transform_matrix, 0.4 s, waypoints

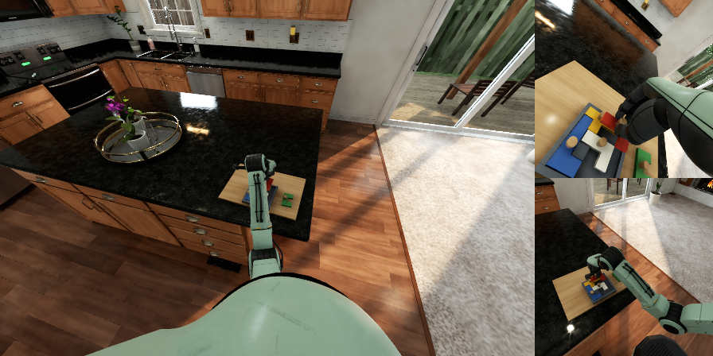R 684 205 104, 2 -1 -100, 100 -4 2, 8, tips 20 42 149, 31 69 150, 8 70 150, -13 52 67. Base. Camera 106 21 779, 65 19 -74, 28 -96 0
matrix: 0.041 0.999 0.020 0.684 0.999 -0.040 -0.013 0.205 -0.012 0.020 -1.000 0.104; gripper: 0.008; thumb: 0.020 0.042 0.149; index: 0.031 0.069 0.150; middle: 0.008 0.070 0.150; ring: -0.013 0.052 0.067
base: 0.000 0.000 0.000

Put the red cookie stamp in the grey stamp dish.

matrix: 0.043 0.999 0.011 0.675 0.999 -0.042 -0.019 0.187 -0.019 0.012 -1.000 0.085; gripper: 0.000; thumb: 0.020 0.047 0.147; index: 0.030 0.066 0.149; middle: 0.008 0.066 0.148; ring: -0.013 0.052 0.068
